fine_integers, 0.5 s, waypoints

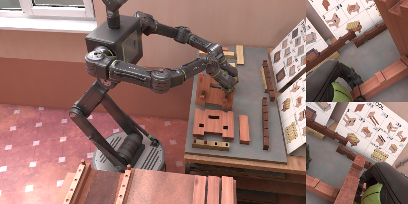R 596 105 920, 2 11 -99, 99 11 4, 0, tips 17 41 122, 16 63 126, 7 43 66, -10 41 59, -21 40 53. L 578 250 851, 2 -16 -99, -99 -15 1, 17, tips 15 -30 124, 24 -61 126, 6 -62 125, -10 -43 56, -22 -41 51. Base. Camera 822 -1212 1972, -34 68 -65, 91 41 -4
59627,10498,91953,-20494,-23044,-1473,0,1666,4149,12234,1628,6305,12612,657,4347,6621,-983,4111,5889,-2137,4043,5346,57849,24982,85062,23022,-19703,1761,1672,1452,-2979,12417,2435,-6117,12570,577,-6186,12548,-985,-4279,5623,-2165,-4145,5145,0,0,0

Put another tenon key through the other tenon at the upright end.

59132,10420,91287,-20437,-23015,-1226,0,1991,6294,11175,1919,4130,11832,657,4462,6329,-984,4225,5669,-2154,4117,5176,57899,24933,85168,23023,-19688,1752,233,1690,-4969,11814,2193,-5096,12235,545,-5290,12115,-1002,-4269,5595,-2127,-4143,5143,17,4,-2
